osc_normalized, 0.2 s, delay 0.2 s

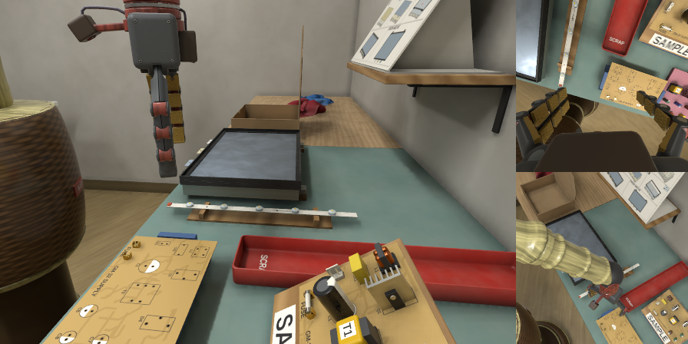R 431 -313 156, 0 0 -100, 0 -100 0, 132. Base. Camera 455 -745 300, 22 90 -37, 97 -24 0

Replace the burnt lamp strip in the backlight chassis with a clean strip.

[0.010, 0.063, 0.006, 0.003, 0.002, 0.056, -0.39, 0.000, 0.000, 0.000]
